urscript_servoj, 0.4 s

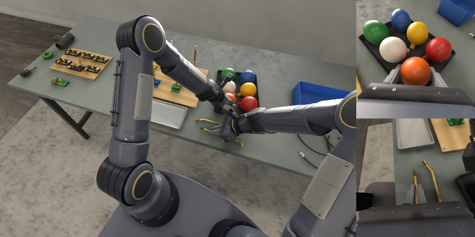R joints -21 54 -4 104 47 28 60, 420 76 21, -6 60 -80, 99 10 0, 6. L joints 3 48 11 104 28 -11 116, 592 74 46, 60 -34 -72, -49 -87 1, 73. Torso joints 465. Camera 34 35 690, 46 26 -85, 49 -87 0
servoj([-0.3657, 0.9353, -0.0689, 1.8206, 0.8278, 0.4919, 1.0472]) # right
rq_move(242) # right
servoj([0.0526, 0.8440, 0.1922, 1.8166, 0.4906, -0.1842, 2.0308]) # left
rq_move(87) # left
set_torso([0.465])

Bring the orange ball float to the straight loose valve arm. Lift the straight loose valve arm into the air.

servoj([-0.3799, 0.8036, -0.0790, 1.8563, 0.8226, 0.5677, 1.0996]) # right
rq_move(255) # right
servoj([-0.1132, 0.6855, 0.0018, 1.7863, 0.5767, 0.1109, 2.0359]) # left
rq_move(109) # left
